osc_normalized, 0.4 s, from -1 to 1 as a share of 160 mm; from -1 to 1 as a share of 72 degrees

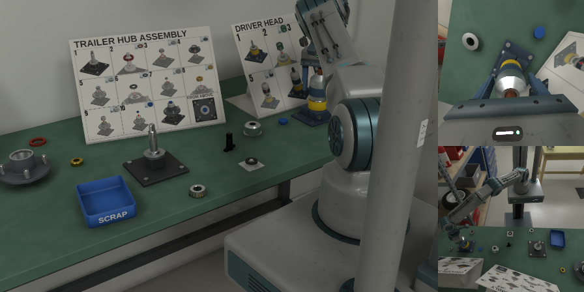R 579 -477 97, 0 0 -100, 88 47 0, 74. Camera -346 613 648, 70 -53 -47, -61 -79 -2

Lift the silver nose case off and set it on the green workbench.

[0.003, 0.002, 0.005, 0.003, 0.000, -0.624, -0.35]
